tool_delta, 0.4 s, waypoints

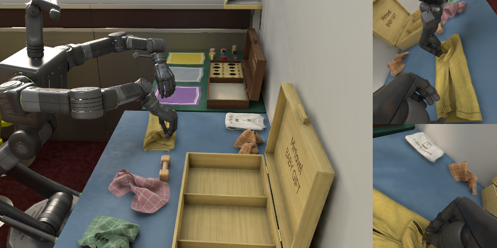R -82 732 1305, 0 100 0, 100 0 -7, 0, tips 15 39 125, 22 50 126, 3 45 124, -12 47 122, -28 49 109. L -120 659 1542, 0 100 0, -37 0 93, 31, tips 15 -24 124, 21 -70 125, 4 -70 125, -13 -70 122, -28 -72 109. Base. Camera 1561, -1 47 88, 100 1 0

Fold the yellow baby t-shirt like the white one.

R500498493500500501500t504533483i496480491m502493496r500500500l500500500 L500500500500500500499t500500500i500500500m500500500r500500500l500500500 B500500500
